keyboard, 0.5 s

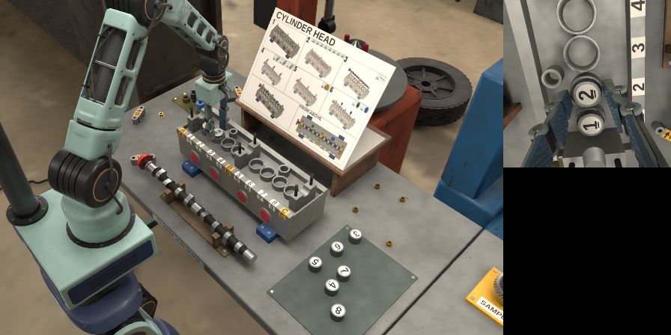R -101 964 1123, 0 100 0, -63 0 -78, 43. Base. Camera 1120, 0 71 70, 100 0 0

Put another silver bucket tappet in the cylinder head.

> d38 r62 s28 e12
